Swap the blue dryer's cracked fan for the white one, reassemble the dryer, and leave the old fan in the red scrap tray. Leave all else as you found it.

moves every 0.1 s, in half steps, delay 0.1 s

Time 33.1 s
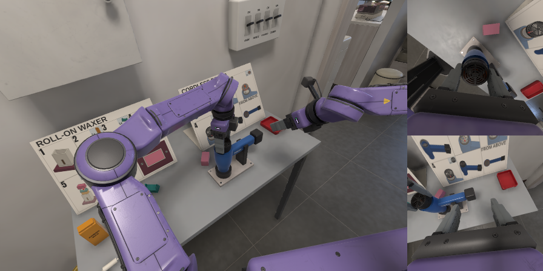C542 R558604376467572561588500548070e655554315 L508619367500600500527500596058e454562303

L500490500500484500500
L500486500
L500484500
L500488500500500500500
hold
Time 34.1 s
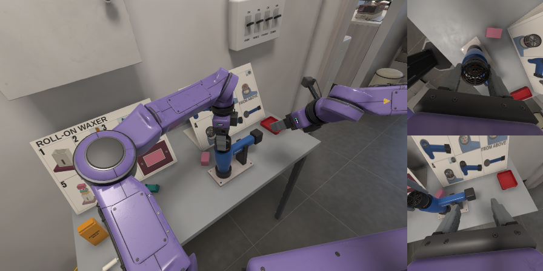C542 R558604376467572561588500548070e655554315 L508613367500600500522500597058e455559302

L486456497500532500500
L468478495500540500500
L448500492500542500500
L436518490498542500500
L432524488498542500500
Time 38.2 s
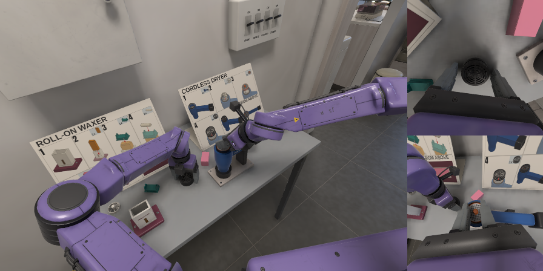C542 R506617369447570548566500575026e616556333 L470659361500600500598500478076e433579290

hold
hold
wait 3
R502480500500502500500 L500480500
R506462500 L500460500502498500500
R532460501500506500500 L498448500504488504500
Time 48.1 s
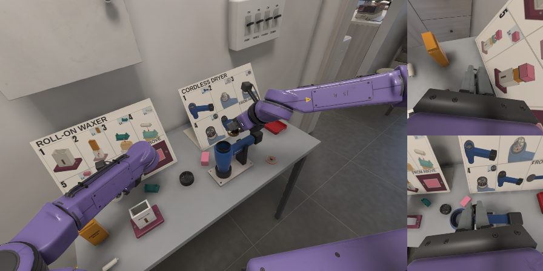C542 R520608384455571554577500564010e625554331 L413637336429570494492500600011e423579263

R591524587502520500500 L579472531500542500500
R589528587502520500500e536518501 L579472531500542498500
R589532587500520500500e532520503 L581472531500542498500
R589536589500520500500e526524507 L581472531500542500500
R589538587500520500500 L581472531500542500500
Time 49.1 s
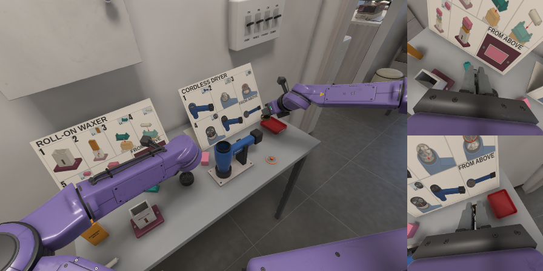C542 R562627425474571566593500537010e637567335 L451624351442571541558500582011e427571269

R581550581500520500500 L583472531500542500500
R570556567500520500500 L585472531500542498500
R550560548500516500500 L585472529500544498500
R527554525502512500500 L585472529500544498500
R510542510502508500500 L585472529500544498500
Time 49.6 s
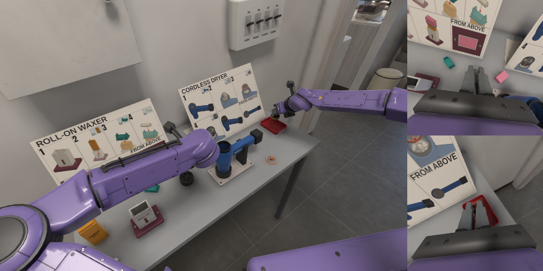C542 R576640440483571568597500524010e635576339 L471617358459571558582501557011e430567274

R500524502 L585472527500542498500
L585472527502542498500
L587470527502544498500
R500500498 L587470527500544500500
L587472527500544500500
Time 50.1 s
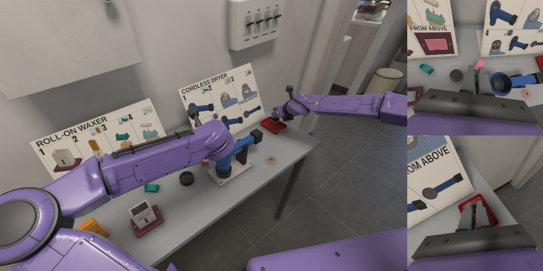C542 R576643440484571569598500522010e634578340 L492610365481571568597501526011e434564279

L585474527500542498500e515500531
L575486523500542498500
L559502518500540498500
L536520511502534498500
L516534505500526498500
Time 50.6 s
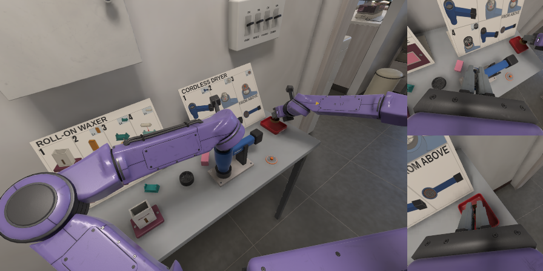C542 R576643440484571569598500522010e635578340 L508610370505571570600501492011e436565285

L504534500
L500528500500506500500
L500516500
hold
hold
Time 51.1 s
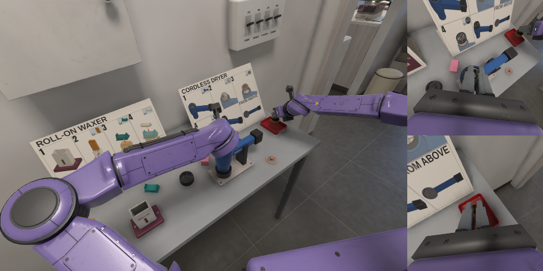C542 R576643440484571569598500522010e635578340 L508614370509571570599500487011e434568285

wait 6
R500516504 L500500500
R498532506 L500502502
R498542506 L500504502
R500540504 L500506502
R500534500 L500506500
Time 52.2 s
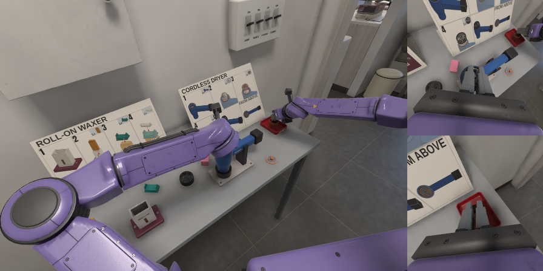C542 R576650441484571569598500522010e633581341 L508615370509571570599500487011e434568285

R500524498 L500506498
hold
R500504500500500500513
hold
R500500500
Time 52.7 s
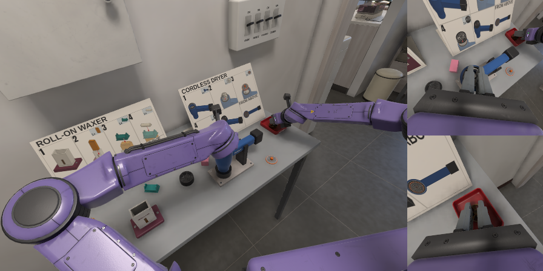C542 R576653441484571569598500522023e632583341 L508616370509571570599500487011e434569285

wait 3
R500480500500498500500 L500506500
R498460494500496500500 L500512500
R495446468500490500500 L500516498
R492452434500484500500 L500514498
R490466404500480500500
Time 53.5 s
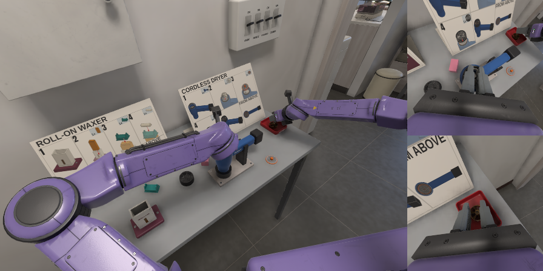C542 R575646437481571568597500526023e638577338 L508618370509571570599500487011e434570285

R488480387500480500538
R484490379500480500500
R480492379500480500500 L500500500
R470492381498480500500
R460490382498480500500
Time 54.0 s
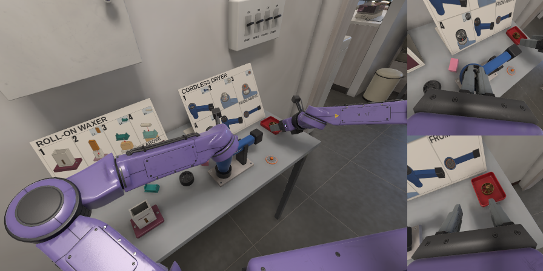C542 R572641411471570565591500541061e653571329 L508619370509571570599500487011e434570285

R448490386498480500500
R442492394500480500500
R449510416500480500500
R462530439500482500500
R477540465498488500500
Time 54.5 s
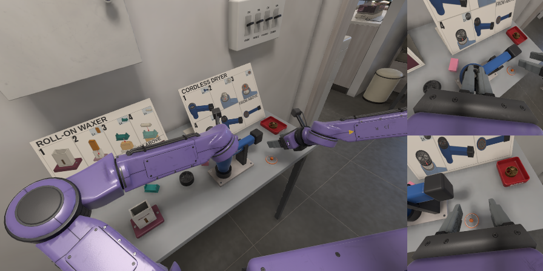C542 R561640387461570560584499555061e655570327 L508619370509571570599500487011e434570286

R491536486498492500500
R498522496
hold
hold
R500500500
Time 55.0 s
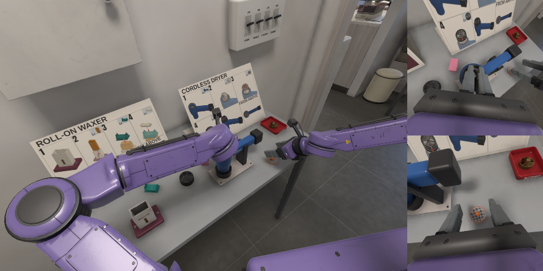C542 R559646384458570558581500559061e654572328 L508619370509571570599500487011e434570286

hold
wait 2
R500516500500500500464 L500504500
R500530502 L500510500
R500540502 L500514500
R500538502 L500514500
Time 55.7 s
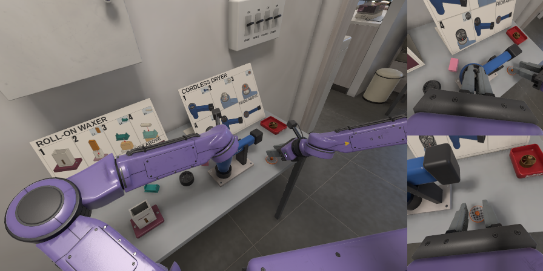C542 R559650385458570558581500559025e654575330 L508620370509571570599500487011e434570286

R500532500
R500526498 L500504500
hold
R500508500
hold
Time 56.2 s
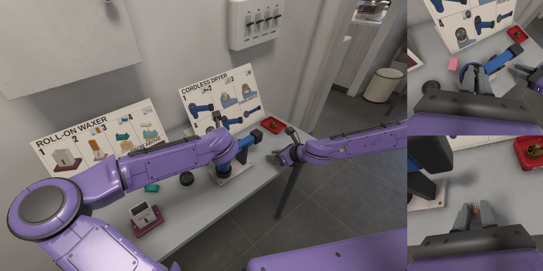C542 R559656385458570558581500559025e653578331 L508621370509571570599501487011e434570286

hold
hold
R500500500500500500474
hold
hold
hold
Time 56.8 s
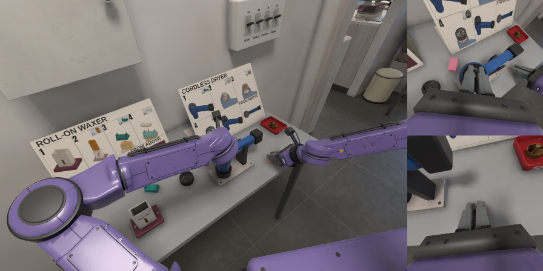C542 R559656385458570558581500559010e653578331 L508621370509571570599500487011e434570286

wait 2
L500504500500500500510
L500504500500500500506
L500502500
hold
R500488500 L500490500
R500468500 L500470500
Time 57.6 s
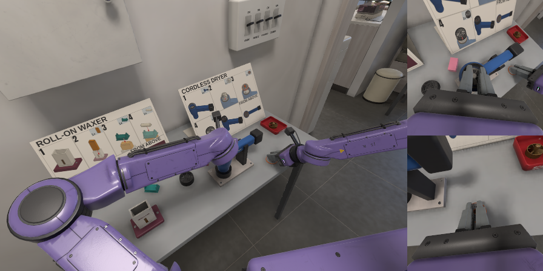C542 R559656385458570558581500559010e653578331 L508621370509570570599500487017e434570286

R496442498 L492450496492500500500
R490418494500496500500 L478438487480502503500
R475406483500494500500 L451450472468504505500
R451406466500492500500 L420478457464504507500
R432412453500490500500 L398516450460504507500
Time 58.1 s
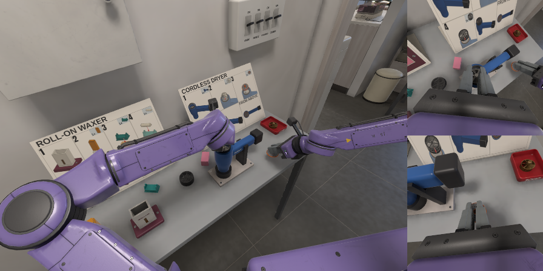C542 R557640383457570557579500561010e653567327 L503610367508580560599501486017e432567279

R420416449500490500500 L392546456458504508500
R416420453500490500500 L403570472456504508540
R411426461500490500500e438448502 L418592491458504508540
R405432468500490500500 L430606505458504508540
R397438478500490500500 L434612512460504509540
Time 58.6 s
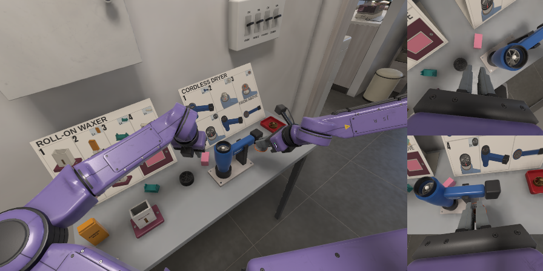C542 R537621372452570553574500567010e640555327 L481624360505595530598501482017e428572276

R388446486500490502500 L444608510462504507540
R384450492500490502500 L458600504466504507540
R394466496500490502500 L476582501474504505535
R414490497500490502500 L488560500484502505500
R442512500 L496536498492500504500
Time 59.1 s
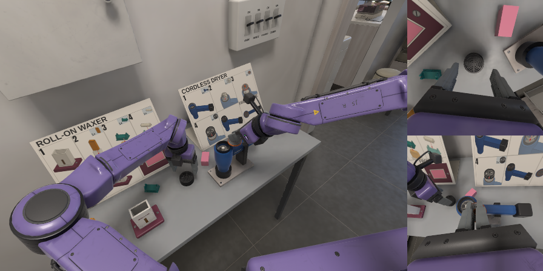C542 R510610369448570549568500573010e619552330 L470649361501600501598500478085e433575287

R472528499500496502500 L500516498
R492526500
R502516500500498500500 L502500500500500500500
hold
hold
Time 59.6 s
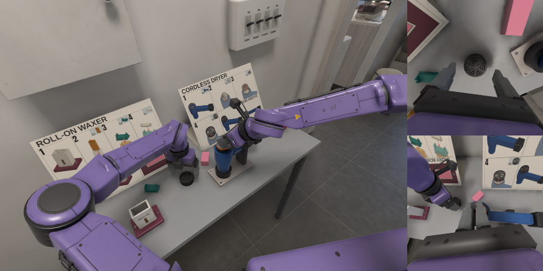C542 R506614369447570547567500575010e616555332 L470651361500600500598500478085e433575288

hold
hold
R500500500
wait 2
R500502500 L500510498500500500489
R502506500 L500522498
R502508500 L500532498
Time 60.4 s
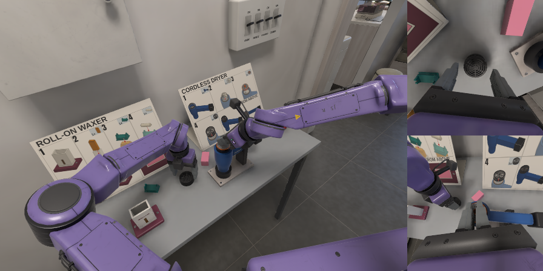C542 R506615369447570547567500575010e616555332 L470653361500600500598500478074e433576289

R500508500 L500532500
L500530502
R500502500 L500526500
L500516500
hold
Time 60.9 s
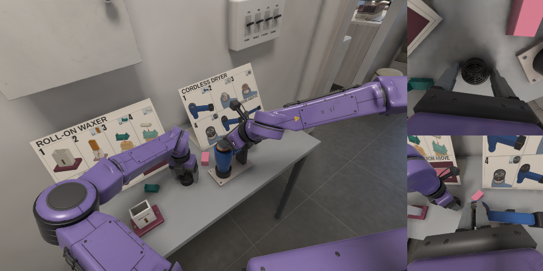C542 R506616369447570547567500575010e616555332 L470659361500600500598500478074e433578290

hold
L500500500500500500460
L500500500500500500460
L500500500500500500460
L500500500500500500490
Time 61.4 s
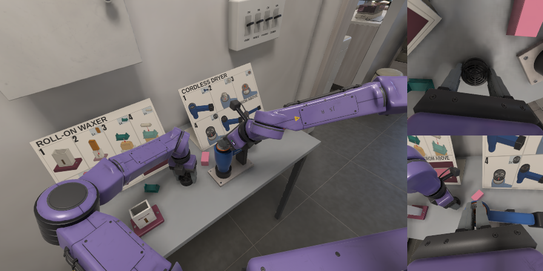C542 R506616369447570547567500574010e616555332 L470659361500600500598500478058e433578290

L500500498500500500490
L500500498500500500490
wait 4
R500504500
R500506500
R500508500
hold
hold
R500502500500500500513
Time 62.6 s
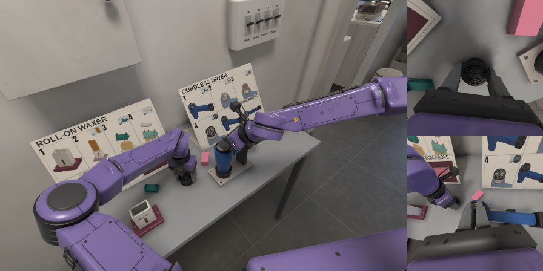C542 R506617369447570547567500575010e616555333 L470659361500600500598500478058e433578290

hold
R500500500
hold
L500496500
L500478500
R500496500 L502456502500498500500
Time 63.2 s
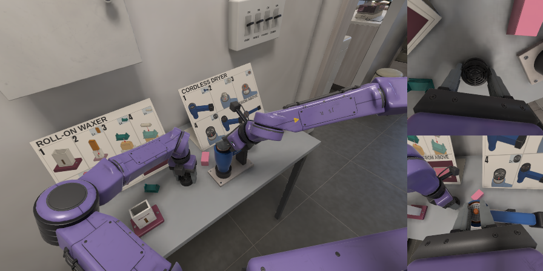C542 R506617369447570547567500575023e616556333 L470659361500600500598500478058e433578290

R502482498500502500500 L506426502502490500500e497480484
R506464500500506500500 L514406503504480500500
R532452503500510500500 L532394505508472500500
R562452506500516498500 L552392506508468502500
R594466509498520498500 L566392508508466502500
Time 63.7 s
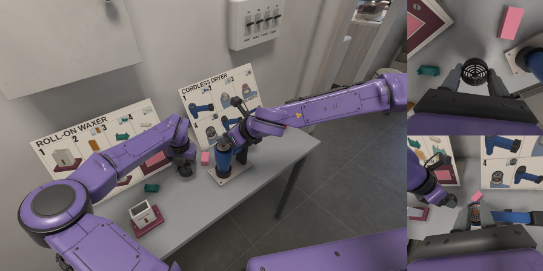C542 R509610369449570550570500572023e620552330 L473640362500600504600501492058e434571287

R612480514498520498540 L572392509508464502500
R618488514498520500540e587490465 L578400511508464500500
R618490514498520498536 L584410511510464500500
R616490512498520498500 L596428512510464500500
R614490512498520498500 L604446512510464500500
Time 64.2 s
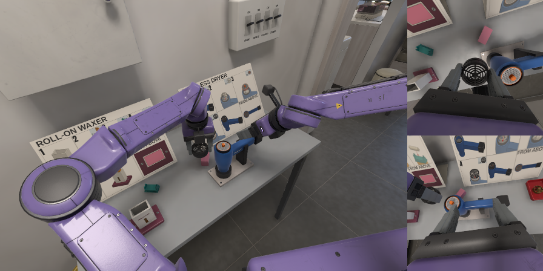C542 R535606372458571556581500559080e640550322 L491616364496599510598502522058e444560292

R604492512498518498500 L594478511508466500500
R590494511498516498500 L572506511508470500500
R566496508498512498500 L538526507506478500500
R542496504 L514532503504486500500
R520498501500504498500 L500522500
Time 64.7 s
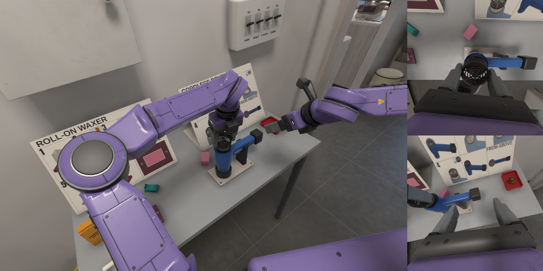C542 R557604375466572560587501549080e654553315 L509615366492599515589501545058e453558300

R508500500
L500502500
hold
hold
L500506500
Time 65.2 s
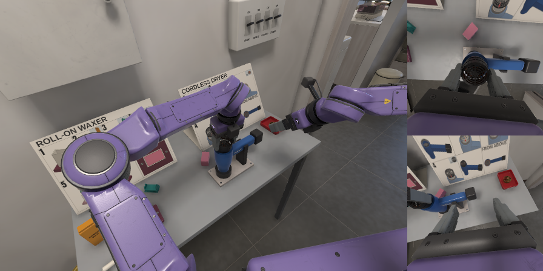C542 R558604375467572561588500548080e655553315 L509616366492599515589500546058e453559300

L498510500
L498510502
L496506504
L496502506
L496502506
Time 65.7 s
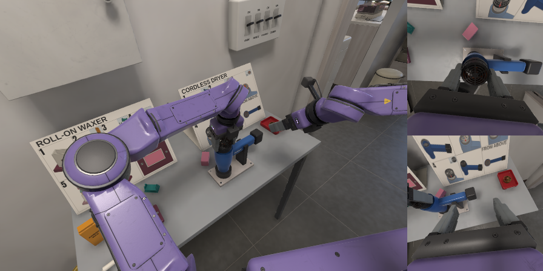C542 R558604375467572561588500548080e655553315 L508618367492599515589500546058e452559300

L498500506498500498500
L498502504496500498500
L498502504492500496500
L500502502486500493500
L502504500484500491500
